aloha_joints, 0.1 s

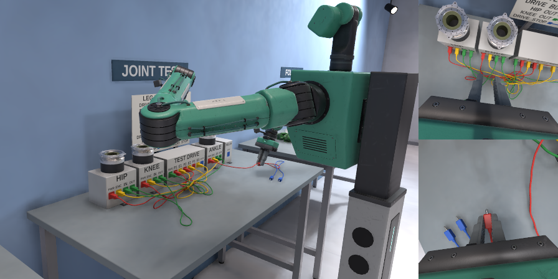R joints 81 59 -107 117 83 -49 -25, 487 -207 67, 6 38 -92, 99 -15 0, 14. L joints 70 65 -57 121 71 -96 58, 552 346 295, 37 6 -93, 15 -99 -1, 22. Torso joints 692. Camera -418 1121 537, 67 -71 -22, -72 -70 4
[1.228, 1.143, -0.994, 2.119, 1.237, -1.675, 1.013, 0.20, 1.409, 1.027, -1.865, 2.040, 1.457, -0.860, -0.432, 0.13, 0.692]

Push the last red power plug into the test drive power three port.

[1.229, 1.142, -0.994, 2.115, 1.238, -1.675, 1.011, 0.20, 1.440, 0.906, -1.843, 2.055, 1.306, -0.893, 0.017, 0.00, 0.691]
